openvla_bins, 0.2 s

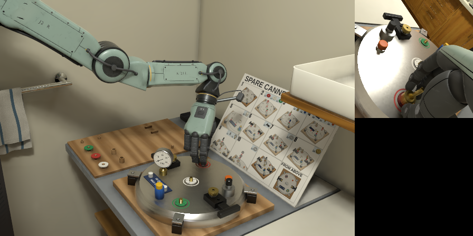R 78 120 1234, -2 91 41, -38 37 -85, 20, tips 20 35 149, 31 77 150, 8 72 150, -14 48 80. Base. Camera 696, 3 -91 -41

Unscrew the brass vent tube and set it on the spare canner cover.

128 128 128 129 102 116 24 129 136 127 127 123 127 128 127 127 128 128 128 128 128 128
